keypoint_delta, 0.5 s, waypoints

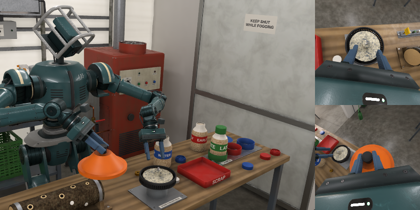R -156 487 1040, 80 60 -10, -12 -1 -99, 28. L 31 635 1298, 20 76 -62, -94 -3 -34, 55. Base. Camera 797, 2 30 96, 100 -6 0

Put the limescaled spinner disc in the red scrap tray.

R500500500497499472504499528 L507514497500482485503479477 B500500500
